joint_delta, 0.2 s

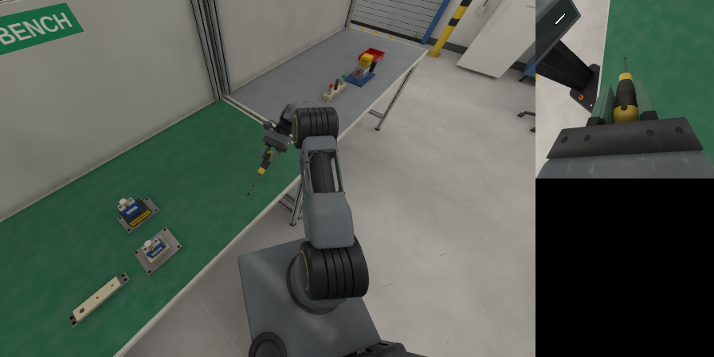R joints 11 61 68 33 101 31, 519 12 122, -56 65 -52, 77 64 -3, 32. Torso joints 540. Base. Camera 9 148 737, 55 -15 -82, -26 -97 0

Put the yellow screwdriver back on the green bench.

R516529487507500478497 B500500500
